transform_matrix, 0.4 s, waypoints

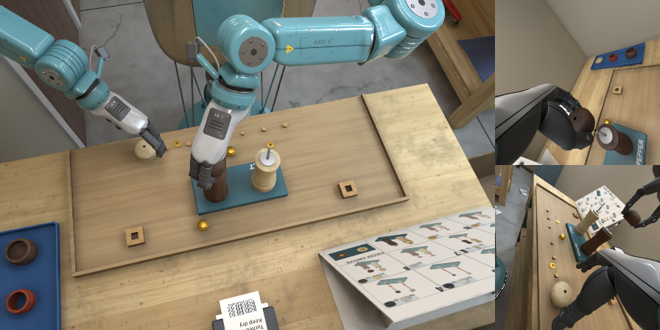R 302 -268 83, 0 0 -100, 70 71 0, 96, tips 16 -11 123, 24 102 125, 6 105 125. L 466 -130 229, 0 0 -100, -82 57 0, 42, tips 16 -18 124, 24 -75 125, 7 -74 125. Base. Camera 735 -155 819, -39 13 -91, 24 97 4
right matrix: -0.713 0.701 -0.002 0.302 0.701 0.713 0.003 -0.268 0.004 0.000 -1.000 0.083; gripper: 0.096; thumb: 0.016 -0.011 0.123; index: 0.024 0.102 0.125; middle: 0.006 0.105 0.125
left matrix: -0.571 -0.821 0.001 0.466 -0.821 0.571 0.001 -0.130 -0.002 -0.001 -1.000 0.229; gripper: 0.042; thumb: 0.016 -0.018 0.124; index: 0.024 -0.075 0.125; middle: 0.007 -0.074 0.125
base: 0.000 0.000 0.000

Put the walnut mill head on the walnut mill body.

right gripper: 0.066; thumb: 0.015 0.008 0.125; index: 0.024 0.086 0.125; middle: 0.006 0.084 0.125
left matrix: -0.571 -0.821 0.001 0.450 -0.821 0.571 0.001 -0.127 -0.002 0.000 -1.000 0.218; gripper: 0.027; thumb: 0.016 -0.029 0.122; index: 0.023 -0.068 0.124; middle: 0.007 -0.068 0.123
